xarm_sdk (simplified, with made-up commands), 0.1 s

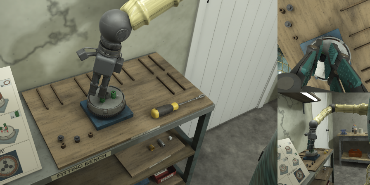R 721 5 129, 16 15 -97, 68 -73 0, 16. Base. Camera 105 406 747, 56 -52 -65, -64 -77 6
arm.set_servo_cartesian([721.3, 5.0, 129.4, 179.9, -12.9, 43.1])
arm.set_gripper_position(121)
base.move(0.0, 0.0, 0.0)

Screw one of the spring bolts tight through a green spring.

arm.set_servo_cartesian([721.6, 4.4, 125.1, 180.0, -12.9, 49.1])
arm.set_gripper_position(0)
